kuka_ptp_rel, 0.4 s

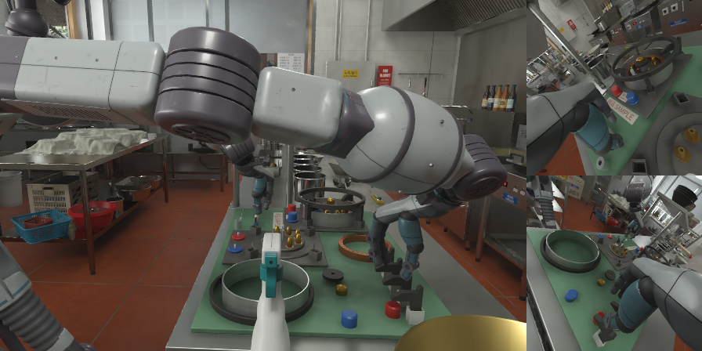R joints 111 26 -112 46 -35 80 76, 854 -187 129, -1 2 -100, -38 92 2, 45, tips 21 25 154, 30 91 155, 6 91 155. L joints 106 57 -106 121 43 -97 127, 630 314 94, 2 3 -100, -53 -85 -4, 14, tips 20 -33 153, 23 -82 155, 9 -54 88. Torso joints 484. Camera 530 -849 466, 8 97 -22, 100 -9 1

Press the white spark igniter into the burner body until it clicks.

R: PTP_REL {A1 0.01, A2 -0.15, A3 0.04, A4 -0.36, A5 0.03, A6 0.20, A7 -0.09}
R: GRIP(45.5)
L: PTP_REL {A1 0.22, A2 7.12, A3 -2.59, A4 1.58, A5 -4.82, A6 6.80, A7 -5.64}
L: GRIP(15.2)
L: SET_middle({middle_x 0.1, middle_y 0.0, middle_z 2.5})
